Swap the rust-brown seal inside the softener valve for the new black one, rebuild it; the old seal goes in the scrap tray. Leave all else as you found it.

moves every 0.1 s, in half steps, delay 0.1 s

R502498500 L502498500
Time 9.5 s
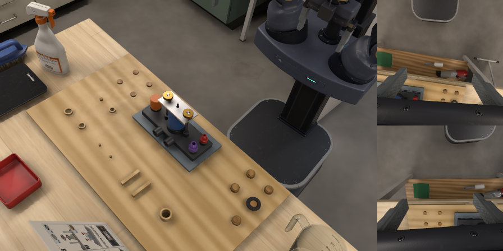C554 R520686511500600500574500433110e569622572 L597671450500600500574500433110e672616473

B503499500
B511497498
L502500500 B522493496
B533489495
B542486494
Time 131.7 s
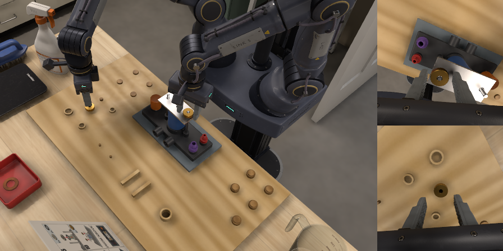C554 R435739446500600500479500598046e454656518 L512719418500600500404500530041e579619426

L502500500500380500500e490496530
L504498500500380500500
L502498502500382500500
L502500500500380500500
L502500500500380500500e486498534
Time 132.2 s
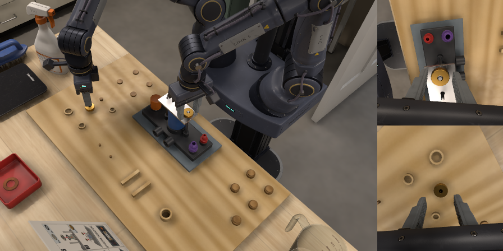C554 R435739446500600500479500598046e454656518 L512719418500600500428500431041e577618433

L504498500500382500500
L504498502500380500500
L504500500500380500500
L502500500500380500500e482504544
L502500500500384500500
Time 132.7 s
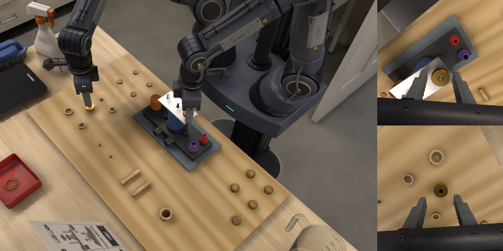C554 R435739446500600500479500598046e454656518 L512719418500600500527500404041e574618443

L502498502500384500500
L502498500500382500500e478506548
L502498500500382500500
L502500500500382500500
L504500500500384500500e472518556
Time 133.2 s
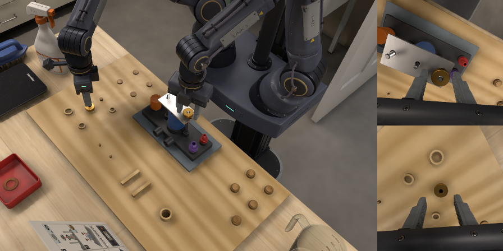C554 R435739446500600500479500598046e454656518 L512719418500600500594500466041e570620453

L504500500500382500500
L502498500500382500500
L502498500500382500500
L502500500500380500500
L502500500498384500500e462538558
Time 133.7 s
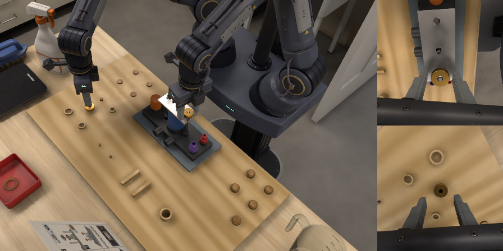C554 R435739446500600500479500598046e454656518 L512719418500600501569500573041e561627470

L504500500498382500500
L504498502500384500500
L504500500500382500500
L502500500500380500500
L502500500500390500460e462550538
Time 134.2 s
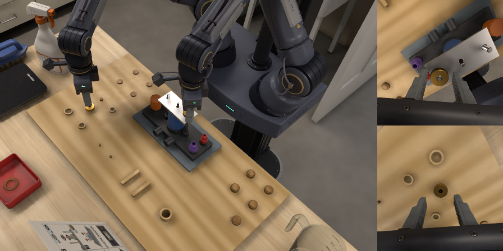C554 R435739446500600500479500598046e454656518 L512719418500600500480500598041e553636481

L502498500500422502500
L504500500500460500500
L504500500500486500500
hold
hold
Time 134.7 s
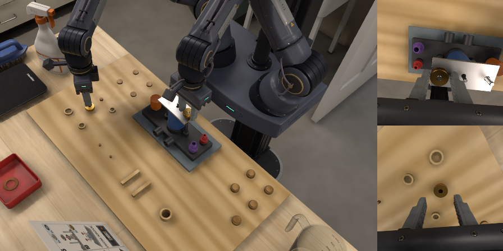C554 R435739446500600500479500598046e454656518 L512719418500600500429500570028e548643486

hold
hold
hold
L502498500500548500500
L502498500500596500500
L502498500500618502500
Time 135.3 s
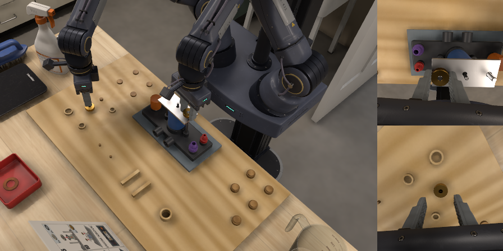C554 R435739446500600500479500598046e454656518 L512719418500600500454501589028e550639484

L500498502502622500500e536452456
L500498502502622500500
L500498502502620502500
L500498502502622502500
L500498502502620500500e534464444
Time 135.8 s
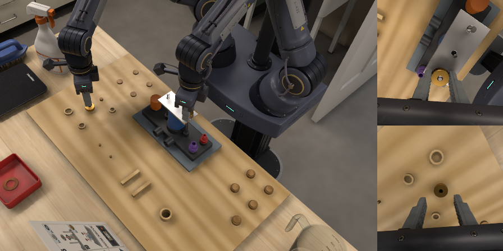C554 R435739446500600500479500598046e454656518 L512719418500600499555500583028e560628471

L502498502502620500500
L502498502502620500500
L502498502502620500500
L502498502502622500500e524480442
L502498502502618500500
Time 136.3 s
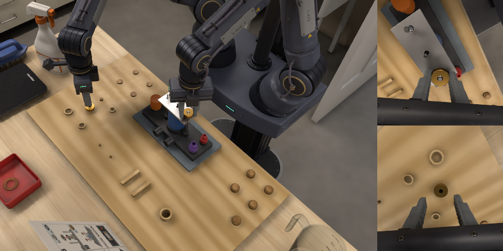C554 R435739446500600500479500598046e454656518 L512719418500600499600500493028e568621457

L502498502502622500500
L502498502502618500500
L502498502502618498500
L502498502500620500500e514496458
L502498502500618500500
